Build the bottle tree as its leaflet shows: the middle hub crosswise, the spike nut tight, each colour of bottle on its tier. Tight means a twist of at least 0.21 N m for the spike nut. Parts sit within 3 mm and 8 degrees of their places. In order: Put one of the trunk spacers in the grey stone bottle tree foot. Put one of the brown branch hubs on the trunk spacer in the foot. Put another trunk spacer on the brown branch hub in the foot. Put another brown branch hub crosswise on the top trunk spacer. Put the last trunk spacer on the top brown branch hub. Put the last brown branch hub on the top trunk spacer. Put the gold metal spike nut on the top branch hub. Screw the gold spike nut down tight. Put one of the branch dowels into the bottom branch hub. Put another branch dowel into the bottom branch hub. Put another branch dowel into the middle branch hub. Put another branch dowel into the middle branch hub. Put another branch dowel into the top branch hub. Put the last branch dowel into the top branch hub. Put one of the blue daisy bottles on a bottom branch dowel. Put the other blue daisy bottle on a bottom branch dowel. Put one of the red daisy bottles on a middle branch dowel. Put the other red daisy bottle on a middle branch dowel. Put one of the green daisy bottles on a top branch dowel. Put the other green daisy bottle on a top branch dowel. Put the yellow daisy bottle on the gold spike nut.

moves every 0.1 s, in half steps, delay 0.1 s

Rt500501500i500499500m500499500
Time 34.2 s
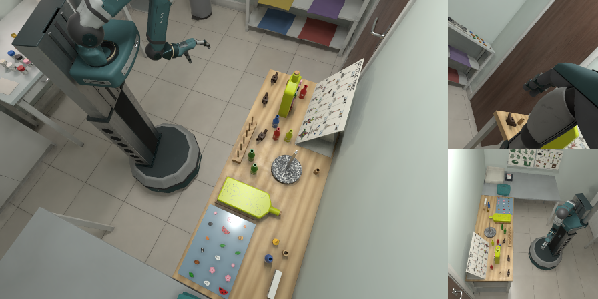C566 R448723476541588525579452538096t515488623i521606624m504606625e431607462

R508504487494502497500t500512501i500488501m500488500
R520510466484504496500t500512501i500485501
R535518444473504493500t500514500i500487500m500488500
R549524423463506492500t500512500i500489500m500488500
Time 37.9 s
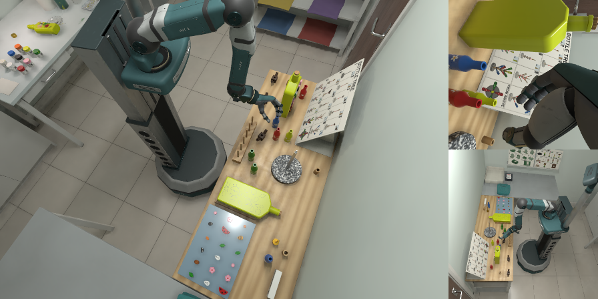C566 R538742390539571441583500555040t515520624i521574625m504574625e497614402

B523499450
B516499467
B508500484
R498498504
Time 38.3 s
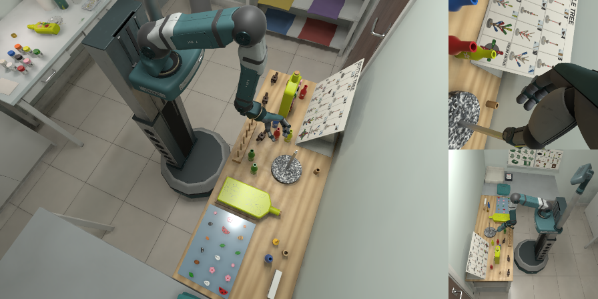C566 R541742366530571436591500542040t515520624i521574625m504574625e502614385

hold
hold
hold
R521516490501502490500
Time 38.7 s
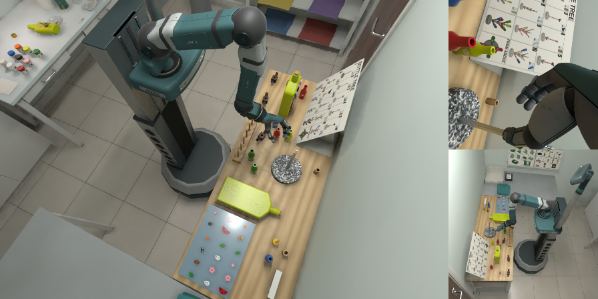C566 R541742366529571436591500542040t515520624i521574625m504574625e503614384

R542530483501506478500
R563548475502508470500
R580558469502506468500
R591564464501504474500
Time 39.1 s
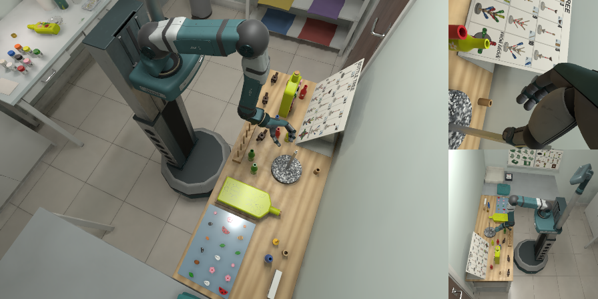C566 R550748363536567435592487538040t515520624i521574625m504574625e506625383

R595566463500502484500
R599566463500500500500
R599564465501498512500
R590558470499496524500
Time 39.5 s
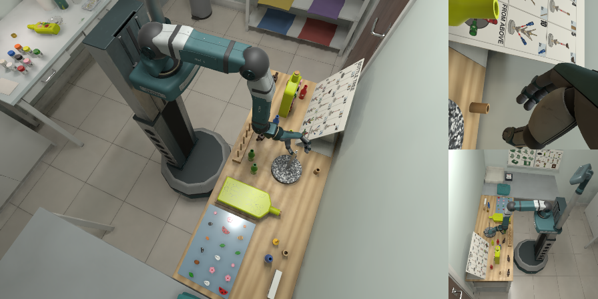C566 R570762354542562434591477536040t515520624i521574625m504574625e507646381

R579548475500494532500
R560534483501494528500
R542522489499494522500
R521510496501496512500
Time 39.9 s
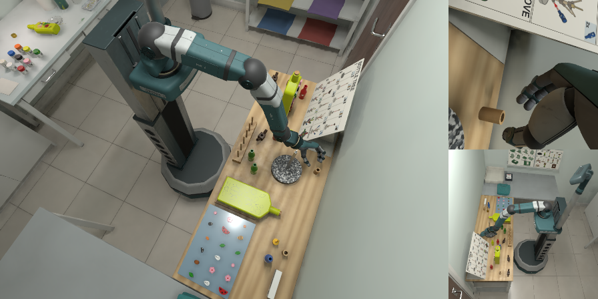C566 R586773348531569435592495539040t515520624i521574625m504574625e507657382

hold
hold
hold
R506516497500500500500
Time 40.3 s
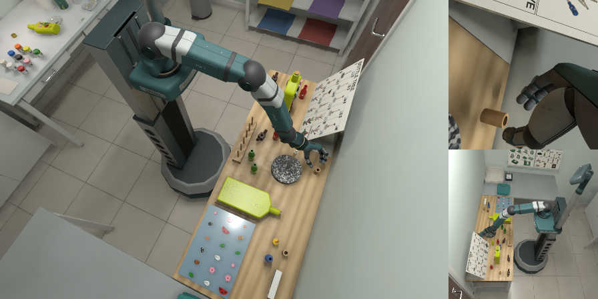C566 R589774347528571435592500540040t515520624i521574625m504574625e506658382

R511534493
R510540485500502500500
R511536477
R509528479500502500500
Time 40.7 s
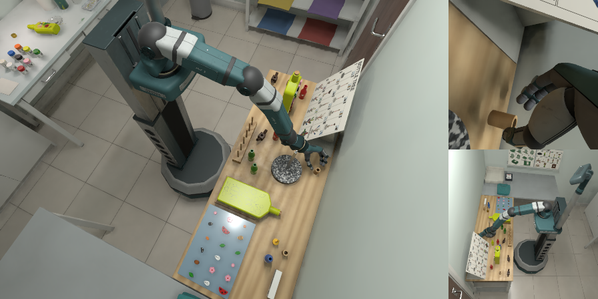C566 R590780346528571435592500540040t515520624i521574625m504574625e505666382

R506520487500502500500
hold
hold
hold
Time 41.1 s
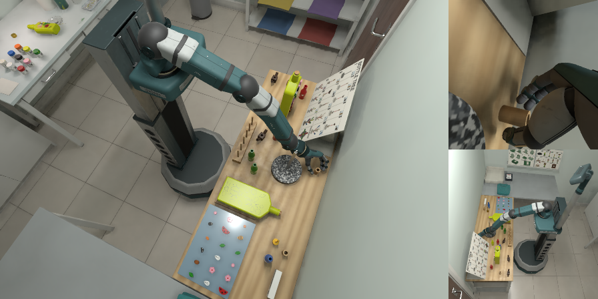C566 R592785342527571435592500538040t515520624i521574625m504574625e502675382

R500500500
Rt500505500i500496500m500495500
hold
Ri500496500m500495500
Rt500504500i500496500m500495500
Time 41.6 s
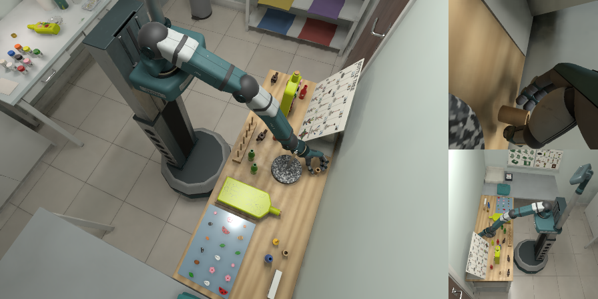C566 R592784342527571435592500538033t515523624i521571625m504571625e502675382

Ri500496500m500495500
Rt500504500i500496500m500495500
Rt500504500i500496500m500495500
Rt500504500i500496500m500495500
